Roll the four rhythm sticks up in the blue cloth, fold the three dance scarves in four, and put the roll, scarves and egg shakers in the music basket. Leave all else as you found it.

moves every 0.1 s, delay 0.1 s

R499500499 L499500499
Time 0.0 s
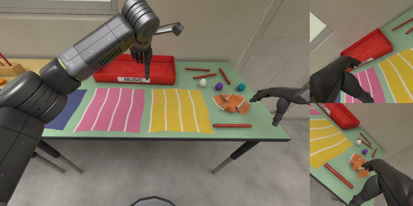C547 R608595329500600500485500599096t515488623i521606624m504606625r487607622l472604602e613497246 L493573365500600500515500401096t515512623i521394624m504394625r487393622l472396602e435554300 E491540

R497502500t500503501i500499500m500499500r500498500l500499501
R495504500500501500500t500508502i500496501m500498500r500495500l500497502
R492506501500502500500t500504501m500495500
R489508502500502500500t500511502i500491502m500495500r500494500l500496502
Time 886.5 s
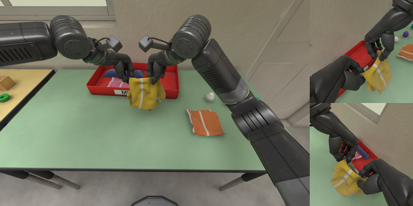C547 R499576348480598495462497593001t515542622i522557625m504558625r488555621l473555609e575580304 L477576348521598495463503407000t515456622i521444626m504447624r487449621l473447609e392526282 E500540

Lt501492497i499508497m500501500l500501500
hold
hold
hold
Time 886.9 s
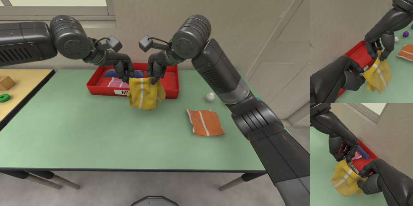C547 R499576348480598495462497593001t515542622i522557625m504558625r488555621l473555609e575580304 L477576348521598495463503407000t515456622i521444625m504447624r487449621l473448609e392526282 E500540

hold
R499500498501497500500 L500499496500497501500r500501500
R499499498501493500500 L501499493500493501500
R498498497500490500500 L502498489500490500500
R498498497500488501500 L502499488500488500500
R497498497500486501500 L502498487500486500500e504486495
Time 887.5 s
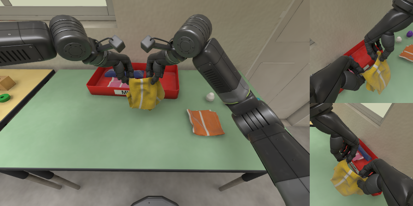C547 R498576347480598494455497589001t515542622i522557625m504558625r488555621l473555609e575580304 L477576346521598497471503404000t515456622i521444625m504447624r487450621l473448609e393524281 E500540

R497498497500484500500 L503498486500484501500
R497497497500484500500 L503497486500484501500
R496497497500484500500 L503497486500484500500
R496498497500484500500 L503498485500484500500
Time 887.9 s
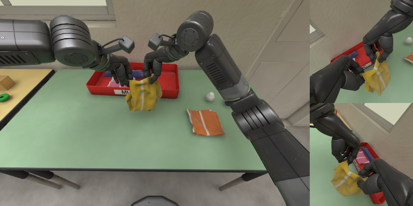C547 R497575346482598490437497578001t515542622i522557625m504558625r488555621l473555609e574579305 L478575341521598501491503400000t515456622i521444625m504447624r487450621l473448609e395518280 E500540

R496498497500484501500 L503498485500484500500
R497497497500485501500 L503498486500484501500
R497497497500485500500 L503498486500484501500e516484501
R496497496500484500500 L503498486500484500500e517483500
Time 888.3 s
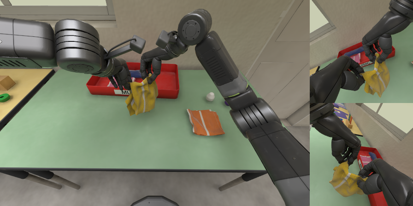C547 R495574345484598486422496562001t515542623i522557625m504558625r488555621l473555609e573578305 L479574335520598506514503401000t515456622i521444625m504447624r487450621l473448609e399514280 E500540

R496498496500484500500e498490503 L503497486500484500500
R497498497500484500500e501486503 L503497486500485501500
R497498497500484500500 L503498485500485501500
R496498497500484501500e497487503 L503498486500484500500
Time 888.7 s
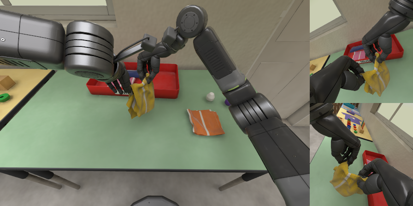C547 R494572344489598482409497540001t516542623i522557625m504558625r488555621l473555609e570573307 L480572330518598511538504407000t515456622i521444625m504447624r487450621l473448609e408506280 E500540

R496498497500485501500e498485503 L503498486499484500500
R498498497500486500500 L503498487499485500500
R498498497500487500500 L503498488500487500500
R497499497500489500500 L502499490500490500500
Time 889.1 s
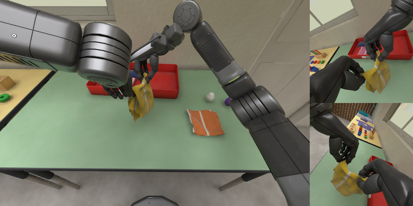C547 R493572343492598480402496520001t516542623i522557625m504558625r488555621l473555609e568568308 L481572325515598514557503418000t515456622i521444625m504447624r487450621l473448609e415502281 E500540

R497498498500492500500e496492502 L501499492500492501500
R499499498501496500500
L501500498
hold
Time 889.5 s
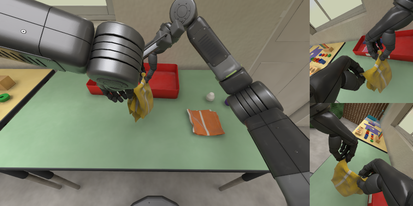C547 R492571342494598480401496511001t516542623i522557625m504558625r488555621l473555609e567566309 L481571322513598516564504423000t515456622i521444625m504447624r487450621l473448609e418500281 E500540

hold
hold
hold
hold
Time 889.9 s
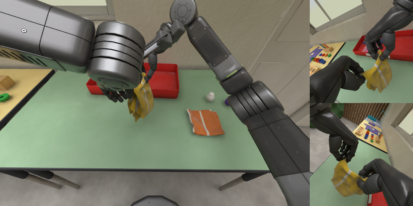C547 R492571342494598480401496511001t516542623i522557625m504558625r488555621l473555609e567566309 L481571322513598515564504423000t515456622i521444625m504447624r487450621l473448609e418500281 E500540

hold
L499502497501499498500
L498503495502498497500
L497505493504497496500
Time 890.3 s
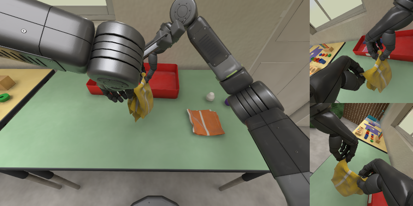C547 R492571342494598480401496511001t516542623i522557625m504558625r488555621l473555609e567566309 L481571322514598516564503424000t515456622i521444625m504447624r487450621l473448609e417500281 E500540

L497507493505496495500
L497508494505495494500
L498508496505496495500
L499509497505496495500
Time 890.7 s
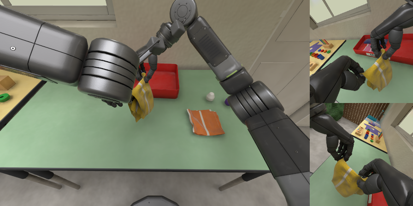C547 R492571342494598480401496511001t516542623i522557625m504558625r488555621l473555609e567566309 L480573320520595523569503427000t515456622i521444625m504447624r487450621l473448609e416501281 E500540

L500510497504496496500
Rm500497499 L500510498504496496500
L499510498505497496500
L499511498505497496500e504501504
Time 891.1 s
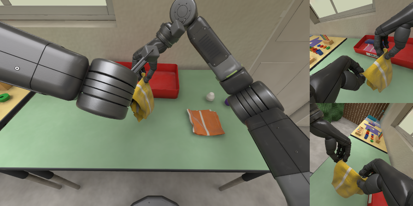C547 R492571342494598480401496511001t516542623i522558625m504558624r488555621l473555609e567566309 L480577320525592531573503432000t515456622i521444625m504447624r487450621l473448609e416502282 E500540

L499511497504497496500
L500509497503497497500
L500507498502498498500
L499504498
